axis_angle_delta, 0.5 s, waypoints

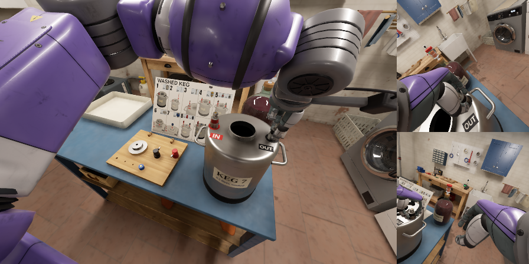R 435 -314 392, 17 32 -93, 97 10 21, 20, tips 15 29 125, 24 64 125, 6 64 125, -10 40 66. L 482 -88 286, 0 -1 -100, -98 21 0, 20, tips 14 -32 123, 23 -65 124, 6 -67 125, -10 -43 55. Base. Head 18 43. Camera 176 26 523, 70 23 -68, 32 -95 0

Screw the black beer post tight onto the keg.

right position: 0.0 0.0 0.0; gripper: 2.0; thumb: 0.0 0.0 0.0; index: 0.0 0.0 0.0; middle: 0.0 0.0 0.0; ring: 0.0 0.0 0.0
left position: 0.1 -0.1 0.0; rotation: 0.01 0.01 1.00 59.3; gripper: 2.1; thumb: 0.1 0.2 0.1; index: 0.0 -0.2 0.1; middle: 0.0 -0.1 0.1; ring: 0.0 0.2 0.5
base: 0.0 0.0 0.0
